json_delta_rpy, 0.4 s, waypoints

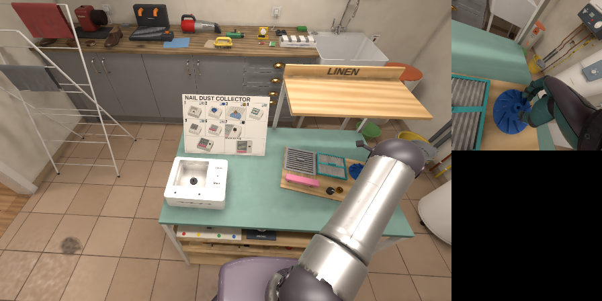R 611 -482 58, 0 0 -100, 76 -65 0, 29, tips 15 25 125, 23 69 125, 6 69 125, -10 40 66, -21 39 60. Base. Camera 20 155 846, 64 3 -76, 4 -100 0

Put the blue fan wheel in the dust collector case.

{"arm": {"position": {"x": -0.8, "y": 3.7, "z": -9.7}, "thumb": {"thumb_x": 0.1, "thumb_y": -0.3, "thumb_z": -0.8}, "index": {"index_x": 0.0, "index_y": 0.2, "index_z": 0.0}, "middle": {"middle_x": 0.0, "middle_y": 0.2, "middle_z": 0.1}, "ring": {"ring_x": 0.0, "ring_y": 0.0, "ring_z": 0.2}, "little": {"little_x": 0.2, "little_y": 0.0, "little_z": 0.0}}, "base": {"forward": -0.1, "left": 0.0, "turn_left": 0.0}}
